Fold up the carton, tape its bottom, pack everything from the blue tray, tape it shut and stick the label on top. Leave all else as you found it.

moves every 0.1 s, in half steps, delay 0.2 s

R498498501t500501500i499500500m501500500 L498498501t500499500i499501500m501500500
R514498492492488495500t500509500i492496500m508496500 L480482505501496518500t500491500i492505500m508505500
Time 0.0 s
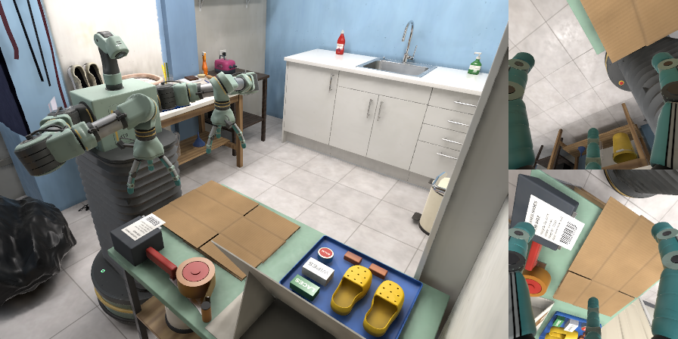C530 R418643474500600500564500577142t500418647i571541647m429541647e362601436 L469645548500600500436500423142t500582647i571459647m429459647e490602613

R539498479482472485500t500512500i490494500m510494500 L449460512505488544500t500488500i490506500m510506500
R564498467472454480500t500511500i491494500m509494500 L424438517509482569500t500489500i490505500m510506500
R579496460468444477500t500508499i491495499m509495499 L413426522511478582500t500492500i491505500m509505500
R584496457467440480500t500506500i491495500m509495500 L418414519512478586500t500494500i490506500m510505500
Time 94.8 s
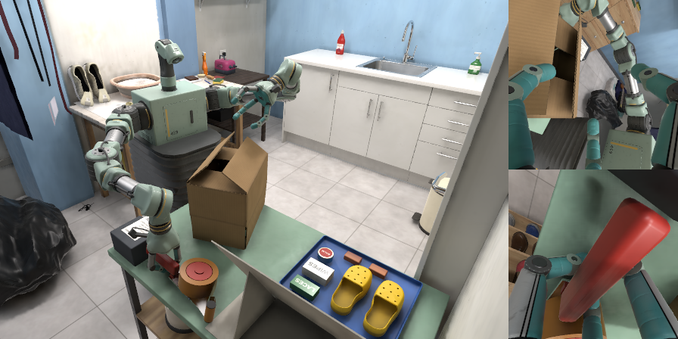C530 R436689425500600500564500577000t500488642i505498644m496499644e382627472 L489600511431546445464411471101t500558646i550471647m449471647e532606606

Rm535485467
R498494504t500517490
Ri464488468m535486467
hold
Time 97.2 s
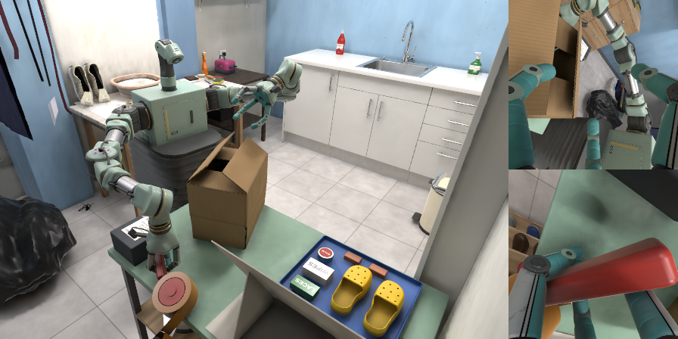C530 R436689424500600500564500577021t500478648i485499624m497481623e382627472 L489600511431546445464411471101t500558646i550471647m449471647e532606606

Rt500505497i536523419m462526430
Rt500502500i537526422m452530431
Rt500502500m450529431
Ri537527423m450529430
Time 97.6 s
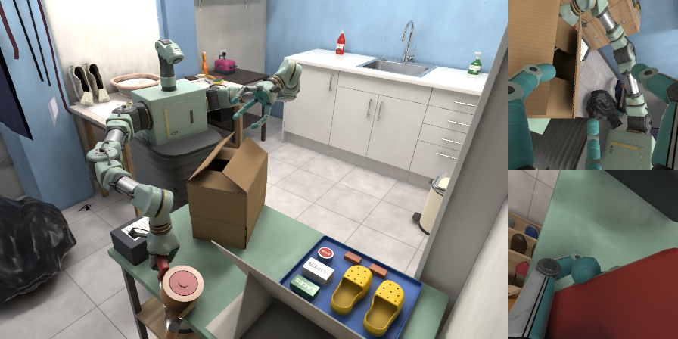C530 R436689425499600501564500577025t500498636i480486599m529479587e383627472 L489600511431546445464411471101t500558646i550471647m449471647e532606606

Rt500503499i537527424m448528430
R497488507i536526424m449527431
R477470523t500504499i535526423m449528431
R457446542m449528432
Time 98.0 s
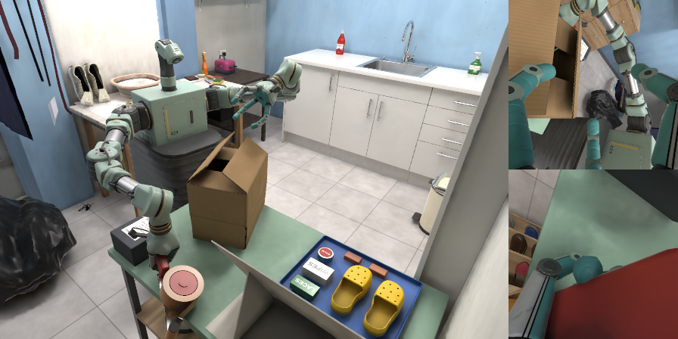C530 R436689425499600501564500577025t500497637i481487599m530479587e383627472 L489600511431546445464411471101t500558646i550471647m449471647e532606606

R453416551i534525423m451527431
R462392550i533525423
R478380546t500504498m452527432
R487384540
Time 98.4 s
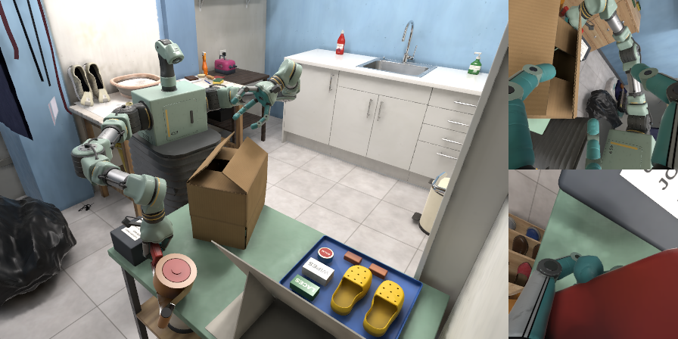C530 R430681430500600500564500577025t500498637i481487598m530479586e373623471 L488600511431546445464411471101t500558646i550471647m449471647e532606606

R494416529t500504498m452526432
R496452516t500504498i532526423
Ri531525422
Rt500504499
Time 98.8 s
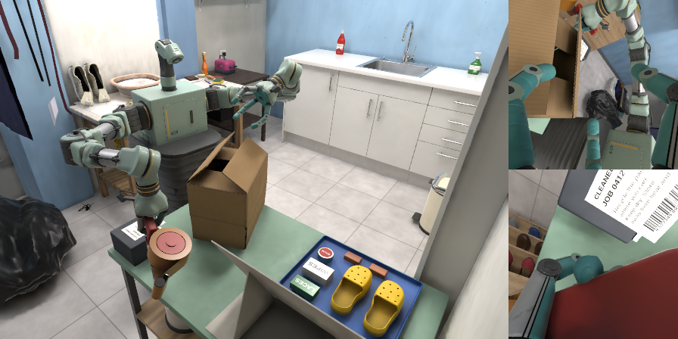C530 R428664436500600500564500577024t500498637i481487598m530479586e367614472 L489600511431546445464411471101t500558646i550471647m449471647e532606606

hold
Rt500504499i531526422m452526433
R500492504496500498500t500505498
R504486507499500494500t500506498m452525433
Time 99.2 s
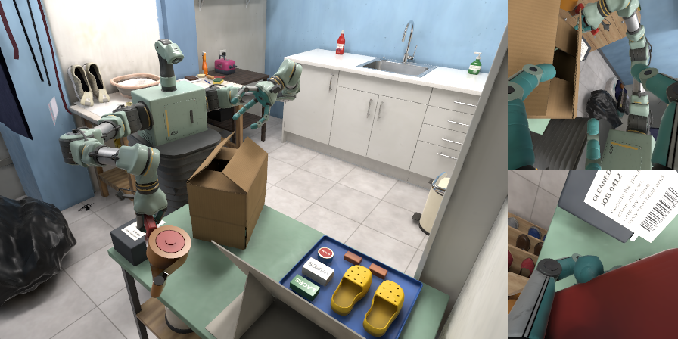C530 R427664436500600501564500577024t500499637i481487598m531479586e367613472 L489600511431546445464411471101t500558646i550471647m449471647e532606606

R525462527510492471500
R549432548526482445500t500507497
R567402558532474425500t500509496m451524433
R572386555531474419500
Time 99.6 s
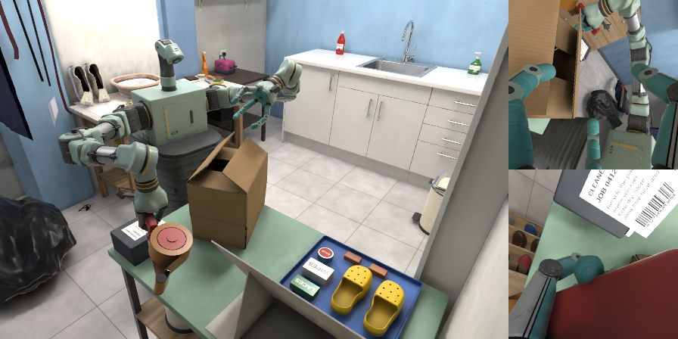C530 R430661438507600505562492578024t500498638i482488598m531480586e366613472 L489600511431546445464411471101t500558646i550471647m449471647e532606606

R571372546525476417500
R565366538519478419500i530526423m450523433
R555360530513480420500
R545356525508484423500m450522434
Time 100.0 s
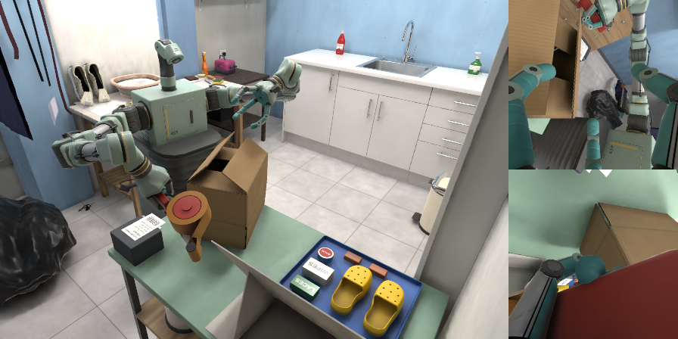C530 R443643447546585526538454580023t500499638i482488598m531480586e362616472 L489600511431546445464411471101t500558646i550471647m449471647e532606606

R536352521504486425500
R529350518503490426500t500508496
R521350516501492427500m449522434
R514350512502494429500t500508496
